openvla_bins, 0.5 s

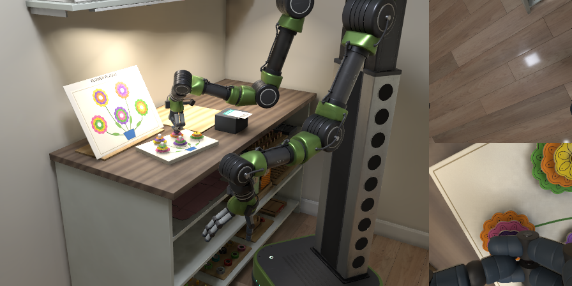R -163 -56 1917, -2 92 38, 47 35 -81, 0, tips 0 3 120, 12 -1 126, -12 0 126. L 42 276 1347, -35 87 35, 86 14 50, 126, tips 0 75 145, 12 -74 147, -12 -74 147. Base. Camera 1538, 1 -92 -39

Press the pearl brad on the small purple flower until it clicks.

125 108 118 129 128 129 0 128 133 124 128 123 124 128 123 124 127 128 128 128 128 128 255 128 128 128 128 128 128 128 128 128 128 128 128
